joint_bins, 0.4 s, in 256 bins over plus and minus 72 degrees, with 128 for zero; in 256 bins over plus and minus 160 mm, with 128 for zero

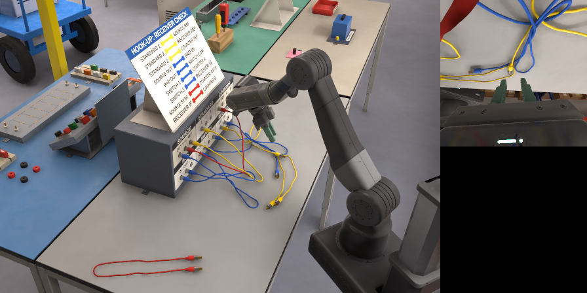R joints -18 47 73 -16 83 149, 570 33 92, -28 -38 -88, 81 -59 0, 30. Torso joints 451. Camera -656 863 1136, 72 -36 -60, -44 -90 0

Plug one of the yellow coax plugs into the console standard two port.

134 133 129 137 126 148 69 128
